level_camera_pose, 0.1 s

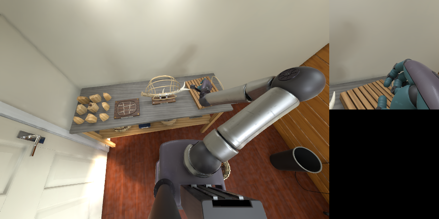R 264 630 573, -12 79 61, 56 -45 69, 8, tips 18 30 106, 18 64 108, 6 43 74, -10 40 66, -21 39 60. Base. Head 0 60. Camera 865, 0 87 50, 100 0 0
R566657393488579561556455569008t500500500i500500500m500500500r500500500l500500500 B500500500 E500500

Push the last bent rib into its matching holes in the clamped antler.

R577657399491584553569467565009t500499500i501500500
